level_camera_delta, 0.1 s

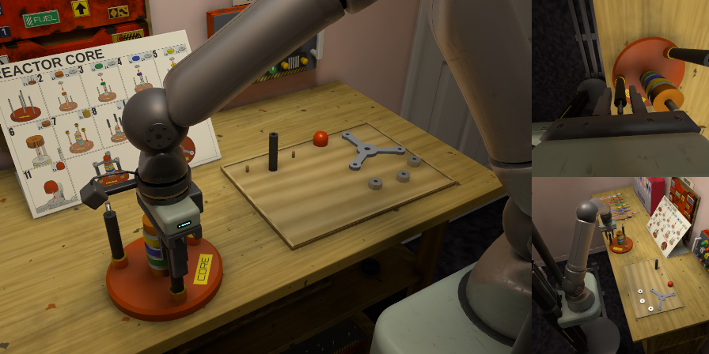R -126 516 526, 0 100 0, -52 0 85, 31. Base. Camera 1479, 1 58 82, 100 -1 0

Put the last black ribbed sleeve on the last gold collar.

R500488500500500500500 B500500500
